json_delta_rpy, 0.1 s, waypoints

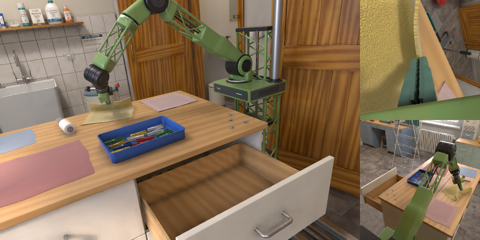R 911 -122 911, -22 -60 -77, -26 -73 64, 3. Base. Camera 1147 1221 1284, -42 -83 -37, -87 48 -10

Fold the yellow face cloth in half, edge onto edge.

{"arm": {"position": {"x": 14.8, "y": 38.8, "z": -10.1}, "rotation": {"roll": -0.6, "pitch": 0.1, "yaw": 0.0}, "grip": 0.05}}
